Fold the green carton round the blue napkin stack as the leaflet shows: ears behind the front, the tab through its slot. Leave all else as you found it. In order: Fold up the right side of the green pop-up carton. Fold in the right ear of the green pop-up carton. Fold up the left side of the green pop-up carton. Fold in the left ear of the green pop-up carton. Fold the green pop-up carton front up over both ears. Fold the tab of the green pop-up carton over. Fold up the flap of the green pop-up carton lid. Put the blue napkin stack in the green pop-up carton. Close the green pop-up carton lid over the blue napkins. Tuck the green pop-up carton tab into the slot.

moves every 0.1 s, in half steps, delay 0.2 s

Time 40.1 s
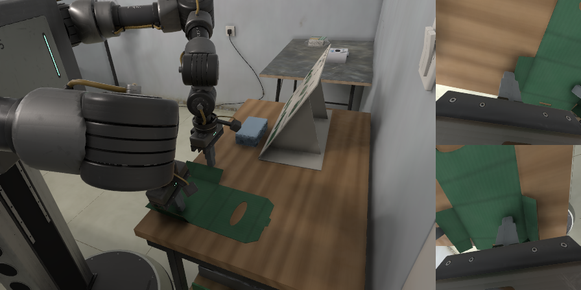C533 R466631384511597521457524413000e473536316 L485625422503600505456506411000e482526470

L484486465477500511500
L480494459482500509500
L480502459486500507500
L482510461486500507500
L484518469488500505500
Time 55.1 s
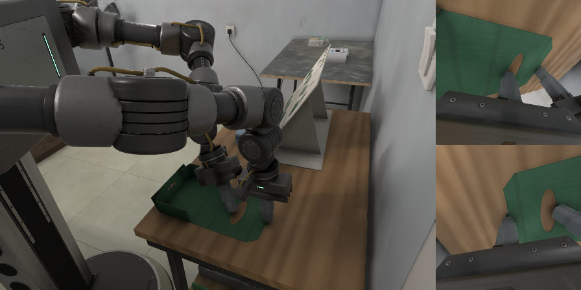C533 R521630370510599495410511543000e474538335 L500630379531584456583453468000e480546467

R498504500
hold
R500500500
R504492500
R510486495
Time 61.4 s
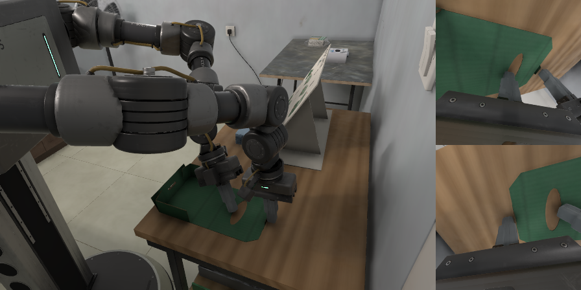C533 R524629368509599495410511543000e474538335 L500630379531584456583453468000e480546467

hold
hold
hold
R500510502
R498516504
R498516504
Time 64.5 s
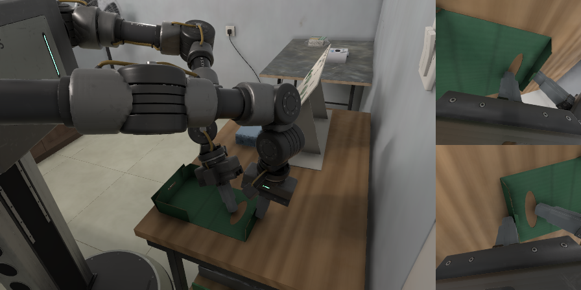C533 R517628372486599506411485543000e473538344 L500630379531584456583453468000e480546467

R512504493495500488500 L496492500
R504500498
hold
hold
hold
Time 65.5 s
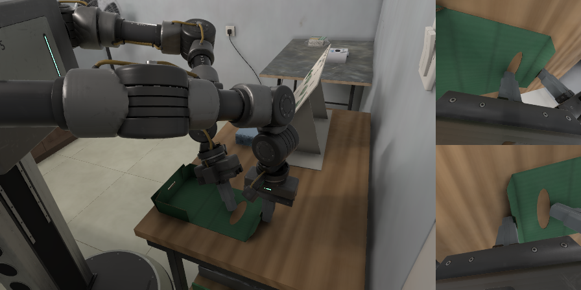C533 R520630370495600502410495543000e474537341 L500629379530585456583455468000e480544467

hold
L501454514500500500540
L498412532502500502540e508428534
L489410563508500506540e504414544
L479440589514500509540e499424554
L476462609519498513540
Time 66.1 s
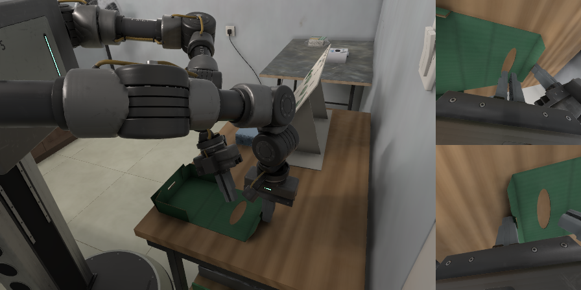C533 R520630370495600502410495543000e474537341 L499618383529586457583455467020e481533472

L478476615519498513540
L490486619519500513534
L506490622519500513500
L522494621519498513500e477466563
L534500618519498513500
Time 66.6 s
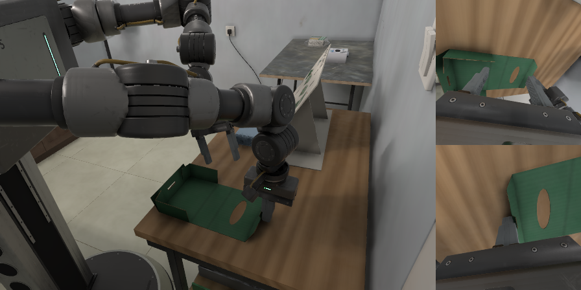C533 R520630370495600502410495543000e474537340 L495610411520593471587469462090e477522490

L540500614519500513500
L540498614519500513500
L540498616521498513500
L540500616521498513500e491482514
L544502612519498513500e494486508
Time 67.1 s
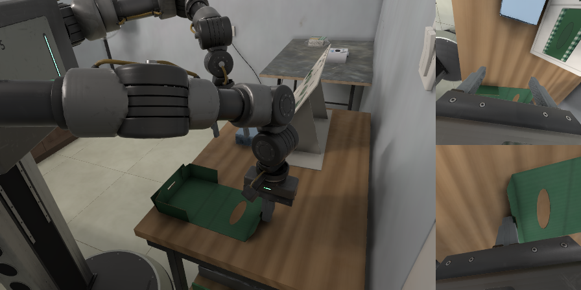C533 R520630370495600502410495543000e474537340 L503609441509599486590486460090e472517502

L548508608517498511500e500492498
L561522593512500507500
L570534577
L548528544
L521512515
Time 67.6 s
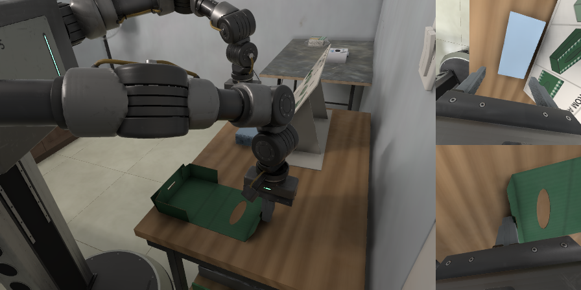C533 R520629370495600502410495543000e474537340 L515611467500600499591500459090e472515502

hold
hold
hold
hold
hold
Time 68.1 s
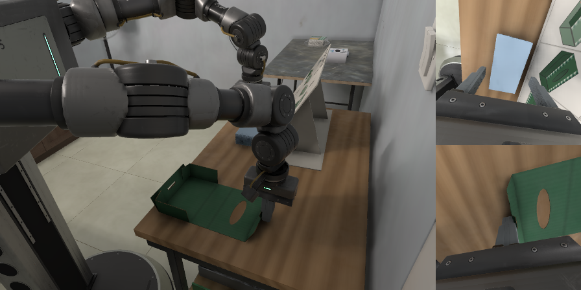C533 R520629370495600502410495543000e474537340 L521614472500600500591500459090e473518500

hold
L500500498
hold
hold
hold
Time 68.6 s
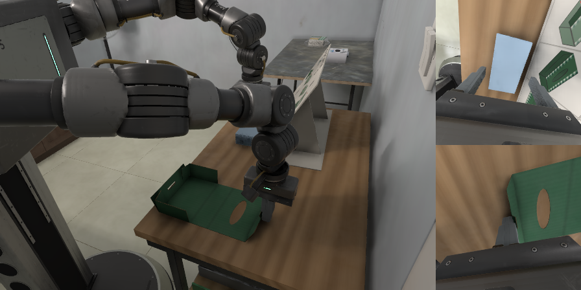C533 R520630370495600502410495543000e474537340 L521614472500600500591500459090e473518500

L500524502
L500550502
L498564502
L500558500
L500536500500502500500
hold
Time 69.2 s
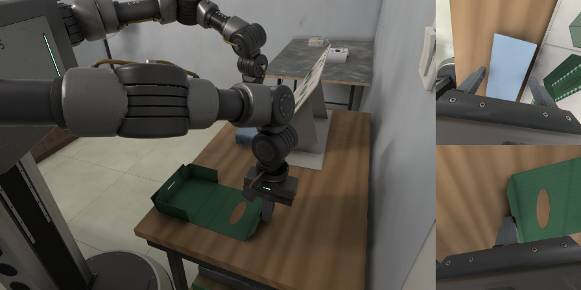C533 R520630370495600502410495543000e474537340 L521624472500600500591500459090e474526498

hold
L498500498500500500466
L500500500
L500500500
hold
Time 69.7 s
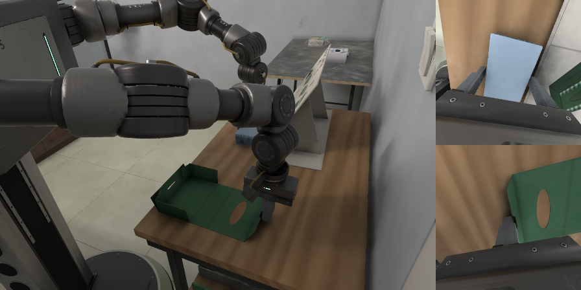C533 R520629370495600502410495543000e474537340 L521627472500600500591500459090e474527498

hold
hold
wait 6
L498500500
hold
hold
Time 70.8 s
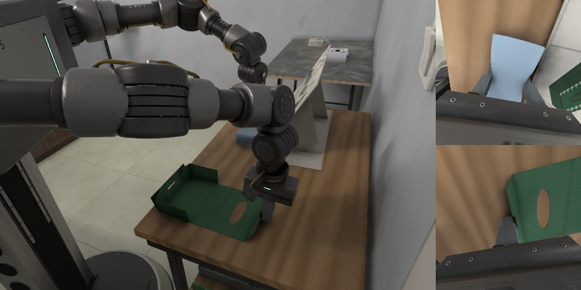C533 R520630370495600502410495543000e474537340 L521627472500600500591500459058e474527498

hold
L496456502
L490416503
L479398489e485426521
L466414470e489438511
L457444442
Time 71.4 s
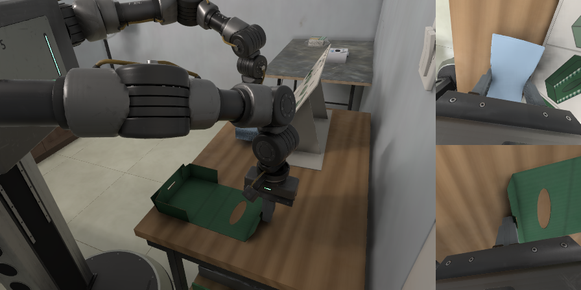C533 R520630370495600502410495543000e474537340 L520617473500600500591500459058e472518502

L450476420
L445496411
L445500409
L443498409500500500500
L443498407e519494445
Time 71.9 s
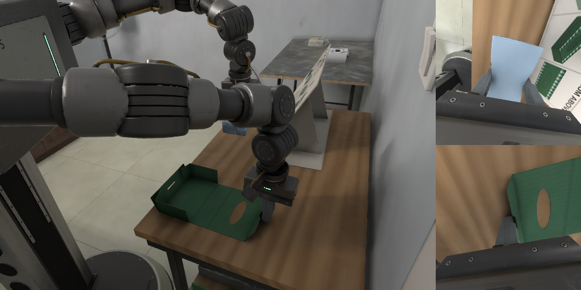C533 R520630370495600502410495543000e474537341 L508607455500600500591500459058e474513497

L443500407500502500500e519496443
L445500409e519502437
L445500409e518506431
L445500409e516502427
L443500407498502502500
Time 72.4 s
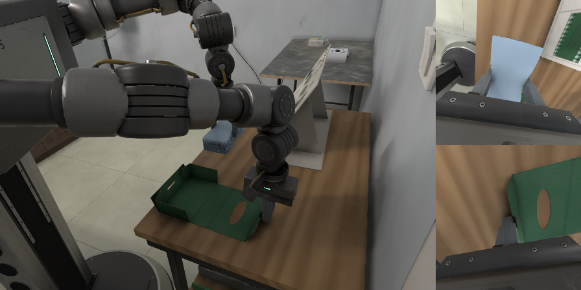C533 R520630370495600502410495543000e474537340 L494607431500600501591500458058e479513482

L443500407e510494415
L445500409500502500500e505482408
L445506411500502500500e501490406
L445516411e497508404
L450524416
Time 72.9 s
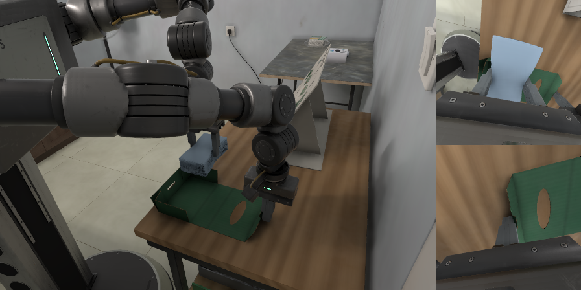C533 R520629370495600502410495543000e474537341 L481607410500600500590500457058e481512464

L467518448
hold
L498500500
hold
hold
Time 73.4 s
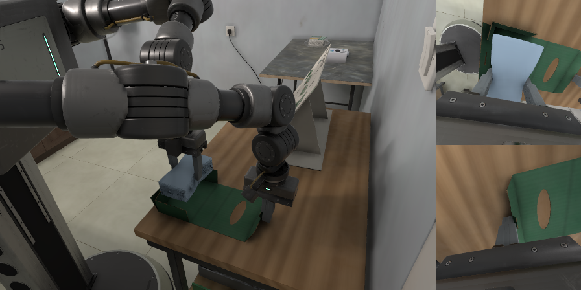C533 R520630370495600502410495543000e474537340 L472611393500600500590500457058e480515447

L500518500
L500540500
L500554500
L500556500
L500548500
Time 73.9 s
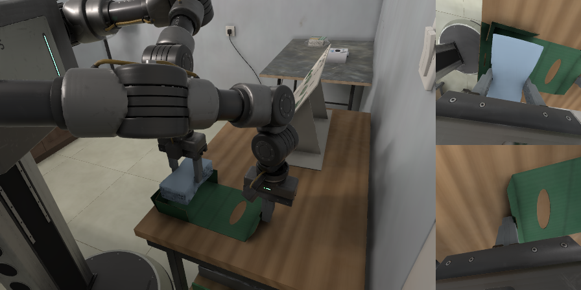C533 R520630370495600502410495543000e474537340 L472615394500600500590500457058e481518447

L500538500
L500524500
L500514500500500500508
hold
hold
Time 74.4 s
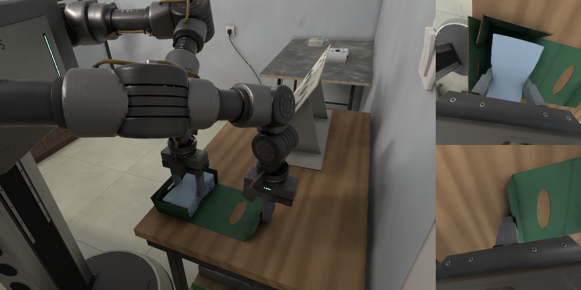C533 R520630370495600502410495543000e474537340 L472626394500600500590500457058e481527445

L498500500
L498500500500500500515
hold
hold
hold
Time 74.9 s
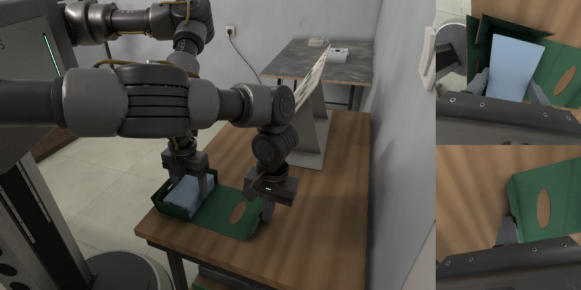C533 R520630370495600502410495543000e474537340 L472627394500600500590500457082e481527445

L500494500
L500464500
L500436500498500498460
L500438500488500491460e501452528
L496462500475500483460
L494478502465500478460
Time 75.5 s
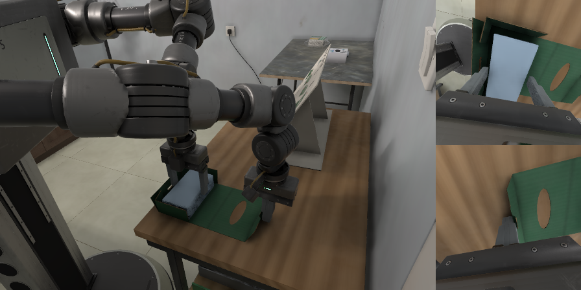C533 R520630370495600502410495543000e474537340 L472620394500600500590500457082e481523446

L492486504459500474460
L492498504457500472460
L492508502455500472467
L492514502459500474500
L494516506465500476500
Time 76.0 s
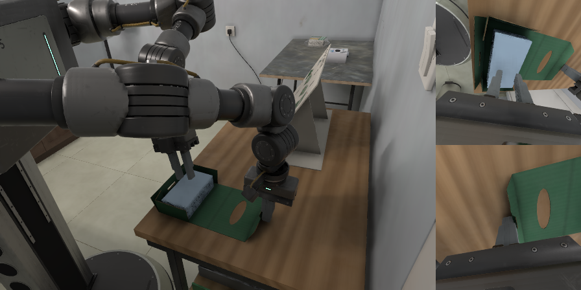C533 R520630370495600502410495543000e474537341 L470615394522592467586465462012e482528469

L496528506477500485500
L500540504
L500530500498500498500
Le496510502
L500504498
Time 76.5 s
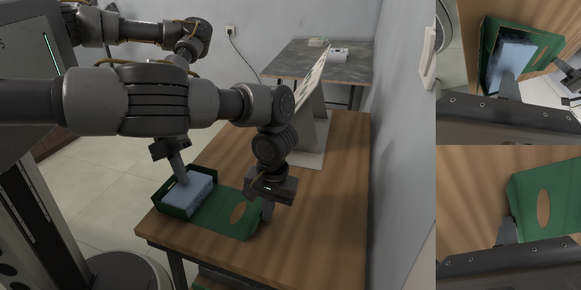C533 R520629371495600502410495543000e474537341 L469621395534579449580447472000e476548485

hold
hold
L500502500
hold
hold
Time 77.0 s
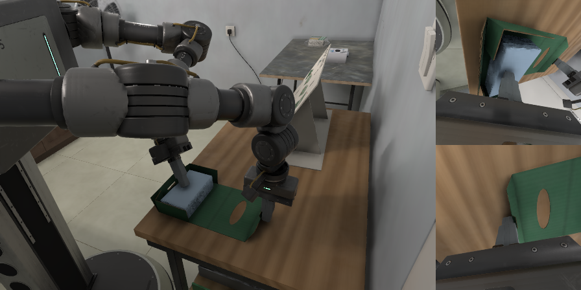C533 R520630371495600502410495543000e474537340 L469622395535579449580447472000e476549486

R494500502
R490496503
R488484505
R486470505
R484452507
R478440509
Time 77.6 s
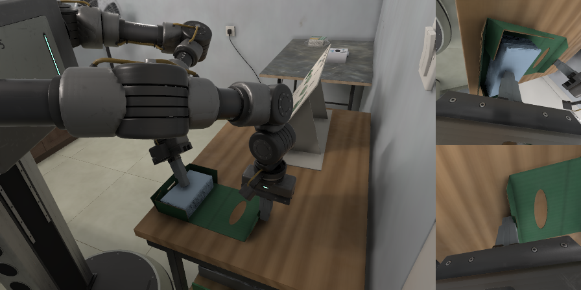C533 R518627371496600502410495544000e474534337 L469622395535579449580447472000e476549486

R473432513e503442474
R467428518e499428480
R457428522e497428480
R447428527e493426486
R438436531e491434488
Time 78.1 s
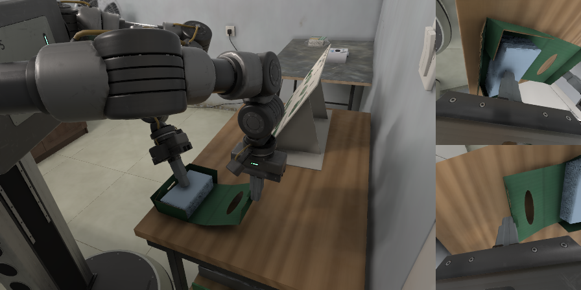C533 R513613374496600502410496543000e475523332 L469622395535579449580447472000e476549486

R430446536e492450492
R424458538500500500500e492460498
R424470538498500498500e490456509
R424482538498500496500e493468516
R428492536e497486520
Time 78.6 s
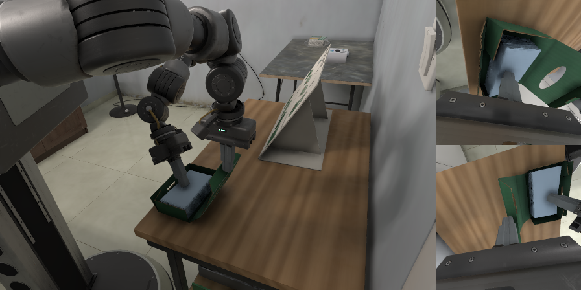C533 R496598382496600502410496544000e473507329 L469622395535579449580447472000e476549486

R434500533498500498500e499496522
R445508527498500498500
R469518516
R492524504500500500500
R506530498
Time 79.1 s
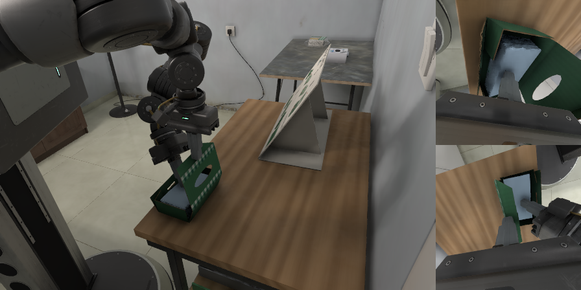C533 R478596391500600500410500544000e472504335 L469622395535579449580447472000e476549486

R508532496
R506532496
R510520495
R525494487
R545468480 L500498498
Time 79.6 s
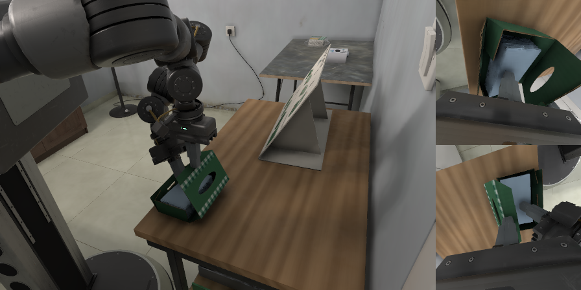C533 R478603390500600500410500544000e473508335 L469622395535579449580447472000e476549486

R565462477 L500478498
R579468478e494474496 L496464504
R585478480 L487468525502502504500
R587486483 L474482547503502510500
R587500487 L469490560503502510500
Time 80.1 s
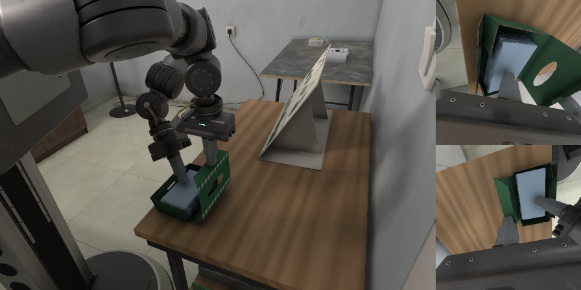C533 R493597385500600500410500544000e472504333 L468617396534579449580447471000e477543486

R590512491 L467494564501502510500
R586526494 L469496562501502510500
R578534496500500498540 L473502559503504512500
R552534499500500498540 L483520553503504510500
R526528505500500498540 L496538546503502510500
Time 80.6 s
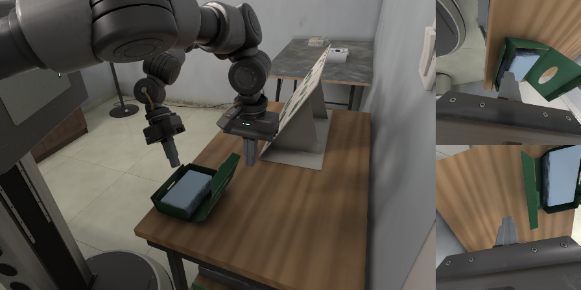C533 R516599383499600500410499544000e472511344 L460615411526582449584454470000e471541503

R514526505500500498540 L506552540503502510500e457534560
R514526505500500500540 L510552532501502510500e462528544
R516526503500500500540 L507534518500502506500
R512524505 L504512506
R506512504
